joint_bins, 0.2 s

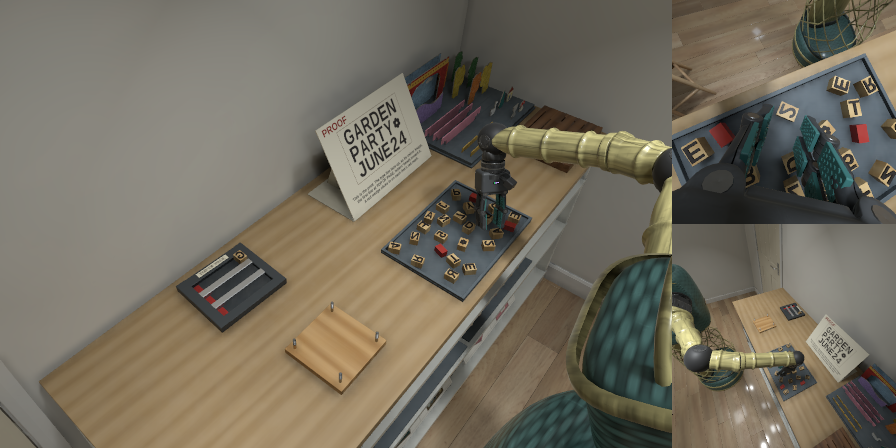R joints 128 74 27 79 -61 -88 -151, 583 -729 85, -33 25 -91, 59 81 1, 38. Torso joints 696. Base. Camera 124 343 1149, 50 -50 -71, -70 -71 1

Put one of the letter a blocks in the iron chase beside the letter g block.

132 133 125 127 121 125 119 87 128 128 128 128
